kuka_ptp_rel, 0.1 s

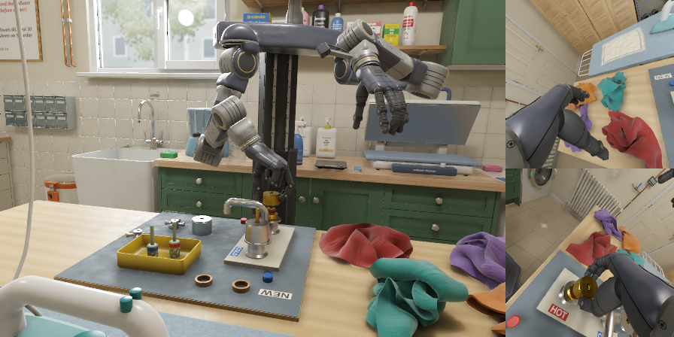R joints 75 20 -68 106 52 -93 -55, 400 -194 122, 0 0 -100, 48 88 0, 37, tips 15 20 124, 24 72 125, 6 71 125, -10 42 56, -22 41 52. L joints 10 82 -73 86 45 -93 68, 546 -16 310, 0 0 -100, -100 0 0, 96, tips 15 12 123, 21 -106 124, 4 -106 125, -13 -107 122, -28 -104 102. Torso joints 720. Base. Camera 1223 -492 352, -94 28 -18, 28 96 3

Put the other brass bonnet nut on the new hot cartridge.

R: PTP_REL {A1 0.94, A2 -1.41, A3 -0.69, A4 -1.19, A5 -1.17, A6 0.84, A7 -1.89}
R: GRIP(21.8)
